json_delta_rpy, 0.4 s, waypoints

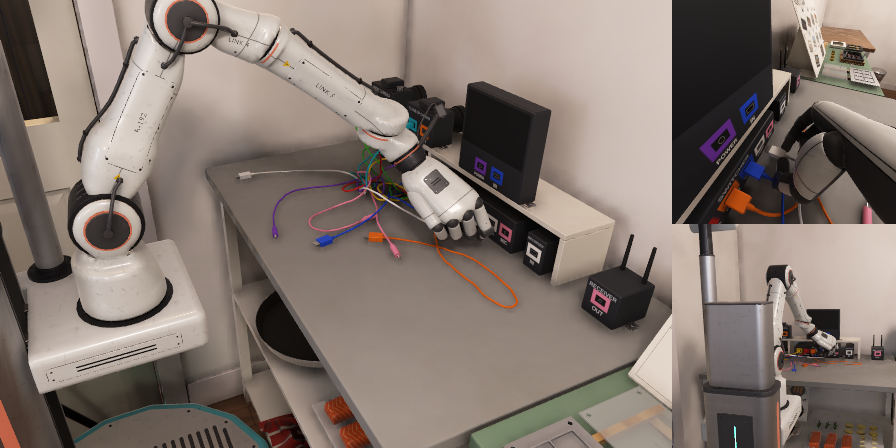R 730 -141 890, 49 9 -87, 7 -100 -7, 3, tips 24 49 154, 26 82 157, 9 64 88, -14 62 78, -31 60 71. Base. Camera 55 -946 1504, 36 78 -51, 91 -42 -1

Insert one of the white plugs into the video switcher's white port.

{"arm": {"position": {"x": 12.7, "y": -0.3, "z": 0.8}, "rotation": {"roll": -1.2, "pitch": 0.6, "yaw": -3.1}, "grip": 0.00, "thumb": {"thumb_x": 2.7, "thumb_y": 20.0, "thumb_z": -9.0}, "index": {"index_x": 3.0, "index_y": -19.0, "index_z": -11.0}, "middle": {"middle_x": 0.0, "middle_y": 0.7, "middle_z": -0.4}, "ring": {"ring_x": -0.6, "ring_y": 0.1, "ring_z": -0.1}, "little": {"little_x": 0.0, "little_y": 0.0, "little_z": 1.0}}, "base": {"forward": 0.0, "left": -0.6, "turn_left": 0.0}}
